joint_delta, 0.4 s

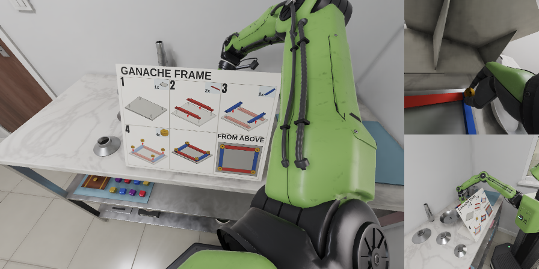R joints -48 134 69 77 54, 477 -403 50, 0 0 -100, -9 100 0, 12, tips 16 29 124, 16 66 125, 6 45 62, -10 43 56. Torso joints 555. Base. Head -38 48. Camera 112 -49 448, 53 -41 -74, -62 -79 0

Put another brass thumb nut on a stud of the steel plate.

R502495507487511488t502512497i501488497m500500500r500500500 B500500500
